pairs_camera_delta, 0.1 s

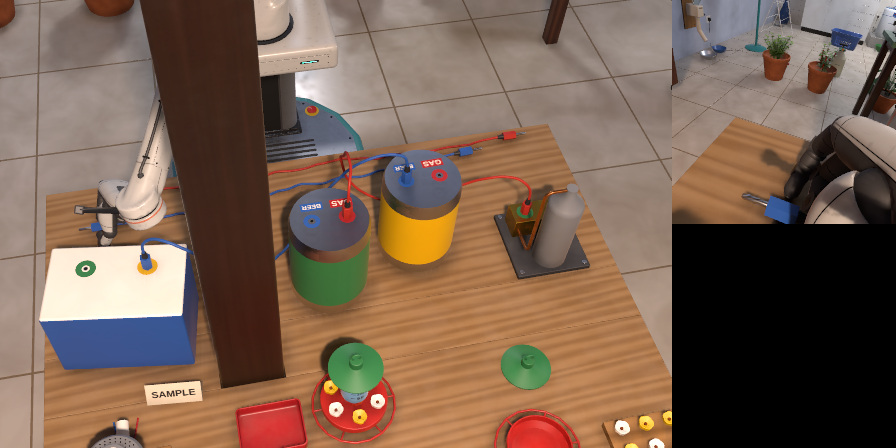R -549 13 1952, -41 62 67, -20 -78 59, 18, tips 24 39 154, 24 94 156, 9 62 105, -14 57 94, -30 56 85. Base. Camera 1563, 1 -61 -79

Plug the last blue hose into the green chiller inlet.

position x=+0 y=+1 z=+1 rotation rx=+0.0 ry=+0.0 rz=-0.1 grip=-4 thumb thumb_x=+0 thumb_y=+4 thumb_z=+0 index index_x=+0 index_y=-3 index_z=+0 middle middle_x=+0 middle_y=+0 middle_z=-1 ring ring_x=+0 ring_y=+0 ring_z=+0 little little_x=+0 little_y=+0 little_z=+0 | base forward=+0 left=+0 turn_left=+0.0
